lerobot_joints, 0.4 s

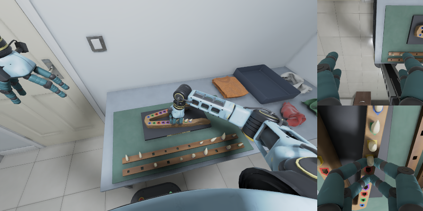R joints 45 41 -63 92 -118 84 44, 459 -180 99, -4 8 -100, -100 0 4, 5, tips 19 -10 129, 19 11 129, -19 5 130, -19 -5 130. L joints 107 60 -86 96 -79 108 -51, 469 302 429, 0 0 -100, 0 -100 0, 112, tips 19 66 131, 19 -66 131, -19 -66 131, -19 66 131. Torso joints 777. Base. Head -12 52. Camera 125 -14 710, 60 -13 -79, -21 -98 0
{"right_j1.pos": 44.5, "right_j2.pos": 40.6, "right_j3.pos": -62.7, "right_j4.pos": 92.4, "right_j5.pos": -117.9, "right_j6.pos": 84.4, "right_j7.pos": 44.4, "right_grip.pos": 5, "right_thumb_x.pos": 18.7, "right_thumb_y.pos": -10.0, "right_thumb_z.pos": 128.8, "right_index_x.pos": 18.6, "right_index_y.pos": 11.4, "right_index_z.pos": 129.2, "right_middle_x.pos": -18.6, "right_middle_y.pos": 4.6, "right_middle_z.pos": 130.1, "right_ring_x.pos": -18.6, "right_ring_y.pos": -5.1, "right_ring_z.pos": 129.9, "left_j1.pos": 106.7, "left_j2.pos": 59.7, "left_j3.pos": -85.8, "left_j4.pos": 96.3, "left_j5.pos": -79.2, "left_j6.pos": 107.5, "left_j7.pos": -51.4, "left_grip.pos": 100, "left_thumb_x.pos": 18.6, "left_thumb_y.pos": 66.1, "left_thumb_z.pos": 131.0, "left_index_x.pos": 18.6, "left_index_y.pos": -66.1, "left_index_z.pos": 131.0, "left_middle_x.pos": -18.6, "left_middle_y.pos": -66.1, "left_middle_z.pos": 131.0, "left_ring_x.pos": -18.6, "left_ring_y.pos": 66.1, "left_ring_z.pos": 131.0, "t1.pos": 776.8, "forward.pos": 0.0, "left.pos": 0.0, "turn_left.pos": 0.0, "pan.pos": -12.0, "tilt.pos": 52.0}

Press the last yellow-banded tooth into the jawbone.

{"right_j1.pos": 44.4, "right_j2.pos": 41.4, "right_j3.pos": -62.2, "right_j4.pos": 93.8, "right_j5.pos": -117.1, "right_j6.pos": 84.6, "right_j7.pos": 44.8, "right_grip.pos": 0, "right_thumb_x.pos": 18.6, "right_thumb_y.pos": 9.8, "right_thumb_z.pos": 119.5, "right_index_x.pos": 18.6, "right_index_y.pos": -20.0, "right_index_z.pos": 110.7, "right_middle_x.pos": -18.6, "right_middle_y.pos": -24.9, "right_middle_z.pos": 109.3, "right_ring_x.pos": -18.6, "right_ring_y.pos": 24.3, "right_ring_z.pos": 109.3, "left_j1.pos": 106.9, "left_j2.pos": 60.1, "left_j3.pos": -85.7, "left_j4.pos": 96.9, "left_j5.pos": -79.0, "left_j6.pos": 107.7, "left_j7.pos": -51.2, "left_grip.pos": 100, "left_thumb_x.pos": 18.6, "left_thumb_y.pos": 66.1, "left_thumb_z.pos": 131.0, "left_index_x.pos": 18.6, "left_index_y.pos": -66.1, "left_index_z.pos": 131.0, "left_middle_x.pos": -18.6, "left_middle_y.pos": -66.1, "left_middle_z.pos": 131.0, "left_ring_x.pos": -18.6, "left_ring_y.pos": 66.1, "left_ring_z.pos": 131.0, "t1.pos": 776.9, "forward.pos": 0.0, "left.pos": 0.0, "turn_left.pos": 0.0, "pan.pos": -12.0, "tilt.pos": 52.0}
